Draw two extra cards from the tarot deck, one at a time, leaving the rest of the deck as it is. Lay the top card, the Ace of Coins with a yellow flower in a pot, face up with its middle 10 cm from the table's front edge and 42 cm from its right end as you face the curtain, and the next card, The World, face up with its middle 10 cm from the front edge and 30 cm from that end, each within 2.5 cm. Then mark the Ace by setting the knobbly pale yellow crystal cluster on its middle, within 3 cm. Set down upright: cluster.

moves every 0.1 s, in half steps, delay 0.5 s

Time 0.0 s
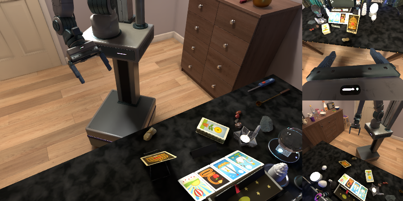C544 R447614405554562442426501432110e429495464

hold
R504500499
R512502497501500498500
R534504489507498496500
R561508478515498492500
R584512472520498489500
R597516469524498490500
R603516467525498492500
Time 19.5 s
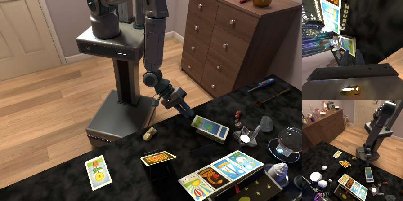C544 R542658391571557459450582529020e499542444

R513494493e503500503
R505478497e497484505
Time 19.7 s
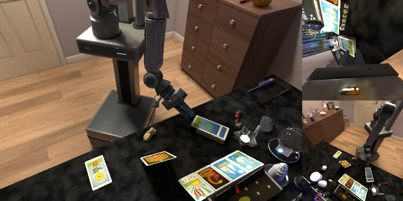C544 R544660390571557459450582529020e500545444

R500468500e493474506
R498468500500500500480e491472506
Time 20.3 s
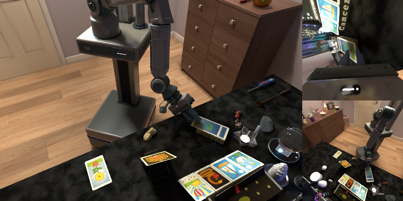C544 R550661387571557459450582529020e501546444

R502478500e495484505
R506468499e492476508
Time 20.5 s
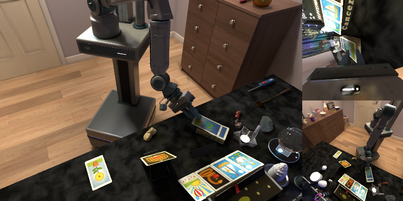C544 R550658387571557459450582529000e500543445

R509452496e489464513
R509444494e485458514
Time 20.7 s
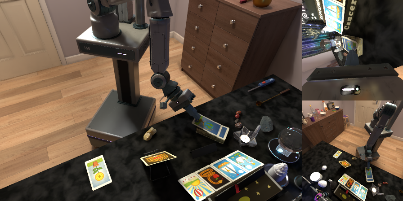C544 R550657387571557459450582529000e500542445

R507454496e486466510
R504474499e491482506
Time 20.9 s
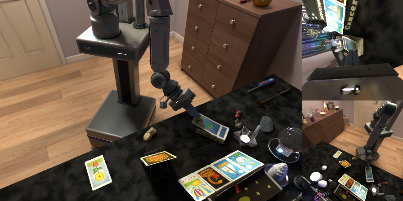C544 R550655387571557459450582529000e500541446

R501490498e497494503
Re498498500
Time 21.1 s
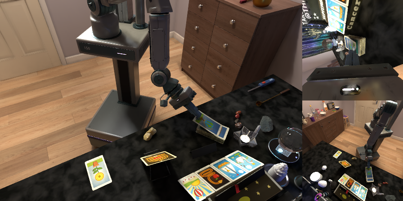C544 R551652387571557459450582529000e499537447

R500498500
hold
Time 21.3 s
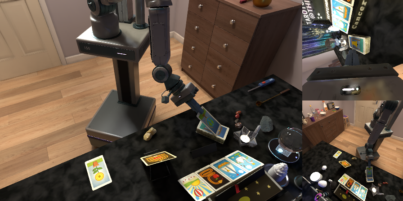C544 R552645386571557459450582528000e497533448

R498500500
R493498498502500501500
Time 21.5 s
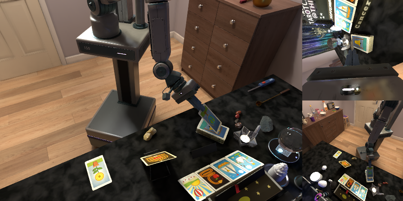C544 R552643386571558459450582529000e497532449

R480492493503502503500
R453482485504506509500
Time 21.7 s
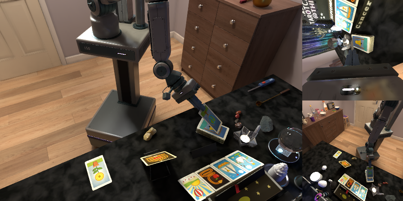C544 R552643386571558459450582529000e497532449

R428474477508508515500e461458500
R410468469511510518500e448450497
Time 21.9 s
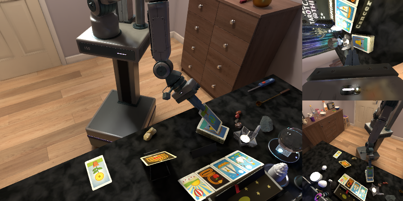C544 R552643386571557459450582529000e497532449

R398468464513512519500e436450492
R394472465513512519500
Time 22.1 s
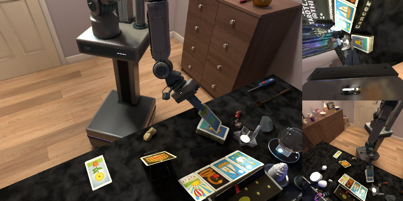C544 R550643385570559459449581530000e495531448

R394476463511512518500
R395480463510512516500
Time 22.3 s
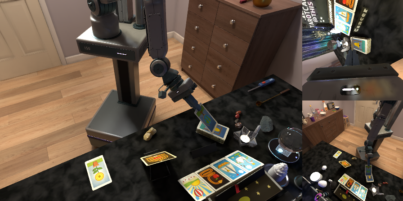C544 R543640383565563459446577534000e491527448

R395482461510512514500e437478487
R397486460509512510500e449486488
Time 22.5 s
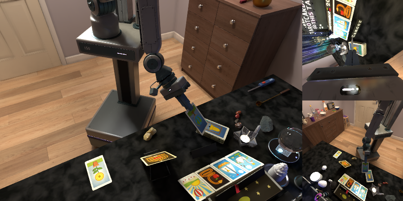C544 R532637380559570459443572540000e485521448

R399492460508512508500e460494488
R398496458506512507500e467500486
